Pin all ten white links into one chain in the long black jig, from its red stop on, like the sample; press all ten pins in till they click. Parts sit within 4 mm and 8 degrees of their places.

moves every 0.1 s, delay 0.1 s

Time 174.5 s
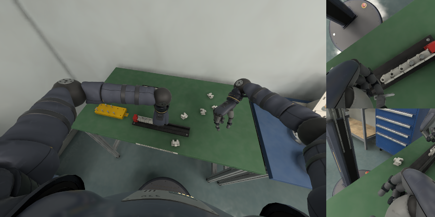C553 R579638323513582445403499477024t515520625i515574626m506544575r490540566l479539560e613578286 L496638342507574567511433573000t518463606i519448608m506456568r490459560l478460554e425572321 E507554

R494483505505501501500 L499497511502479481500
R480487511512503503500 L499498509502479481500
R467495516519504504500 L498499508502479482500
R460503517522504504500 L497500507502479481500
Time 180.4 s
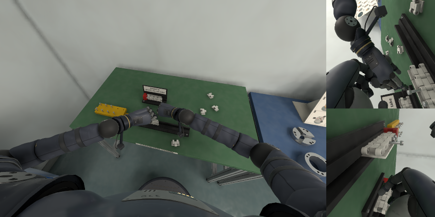C553 R505649360504565576400500505028t515517625i515577626m506544575r490540566l479539560e592608279 L482630340512556582401511507014t517473606i517432607m507456574r490460566l478461559e381594269 E507554

R542490519497505499500
R551497525495507500500
R553500526494509500500
R552501526493512500500
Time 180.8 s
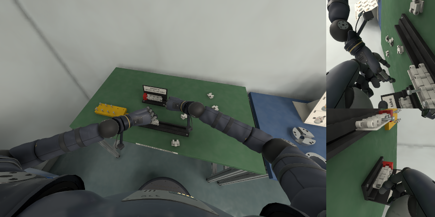C553 R520644367510569572401501513033t515514625i515580626m506544575r490540566l479539560e601601281 L482630340512556582401511507014t517473606i517432607m507456574r490460566l478461559e381594269 E507554

R550500526493515501500
R549500526492519501500
R548501525492521501500
R546500525493522501500
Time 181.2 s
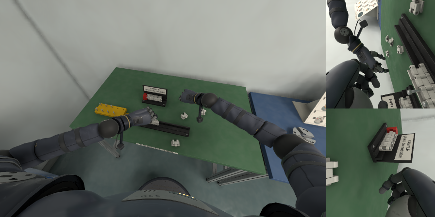C553 R543645377524576560406502534033t515514625i515580626m506544575r490540566l479539560e605595282 L482630340512556582401511507014t517473606i517432607m507456574r490460566l478461559e381594269 E507554

R544500524494523502500
R541500523495525502500
R540501522496527503500
R538502521498528504500
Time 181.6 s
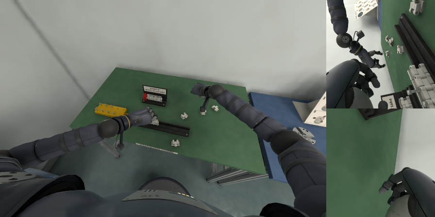C553 R563645387539582542423504563033t515514625i515580626m506544575r490540566l479539560e603594285 L482630340512556582401510507014t517473606i517432607m507456574r490460566l478461559e381594269 E507554

R536503519499527504500
R532505517500525503500
R527508515501521503500
R519512510502514502500
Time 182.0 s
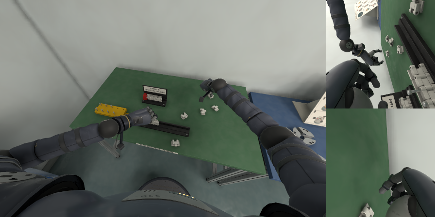C553 R578647395546586522453502588033t515514625i515580626m506544575r490540566l479539560e596595289 L482630340512556582401510507014t517473606i517432607m507456574r490460566l478461559e381594269 E507554

R511514505502507501500
R504510502
hold
R499500500500500499500
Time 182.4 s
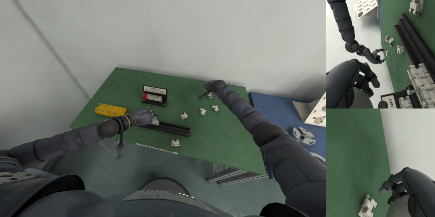C553 R584652397546587517466500594033t515514625i515580626m506544575r490540566l479539560e592596291 L482630340512556582401511507014t517473606i517432607m507456574r490460566l478461559e381594269 E507554

hold
hold
hold
Lt500503504i500496506m499500504
Lt500512514i500484516m499495523
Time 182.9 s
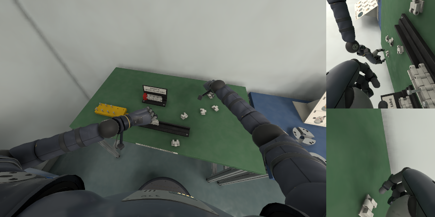C553 R584652397547586517466500594033t515514625i515580626m506544575r490540566l479539560e592596291 L482630340512556582401511507014t517473606i517432607m507456574r490460566l478461559e381594269 E507554

Lt499526517i502471517m498472544
Lt500531512i506471510m498446544
Lt500527503i506480501m498447527
Lt498515499i505491498m503465507
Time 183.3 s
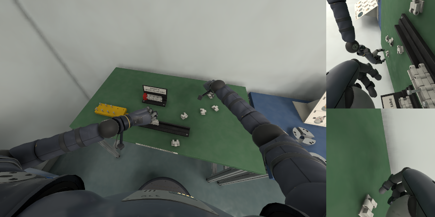C553 R584652397547586517466500594033t515514625i515580626m506544575r490540566l479539560e592596291 L482630340512556582401511507065t517497624i519403626m503432618r490460566l478461559e381594269 E507554

Lm503484500
hold
hold
hold
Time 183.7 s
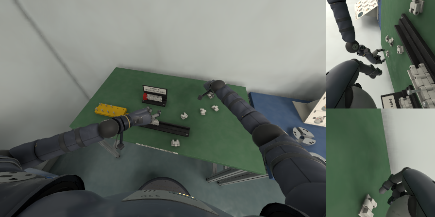C553 R584652397547586517466500594033t515514625i515580626m506544575r490540566l479539560e592596291 L482630340512556582401511507096t515512623i524398626m506395625r490460566l478461559e381594269 E507554

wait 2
R503504501t500504500i500498500 L501493500497496500500t500496501i500499500m500502500
R505509503t500507500i500495500 L501488499494491501500t500485502i500507500m500510500
R506511503 L503491499490485500500t500483501i500509500m500512500
R506510503t500505500i500494500 L503498499486480500500i500509499m500512500
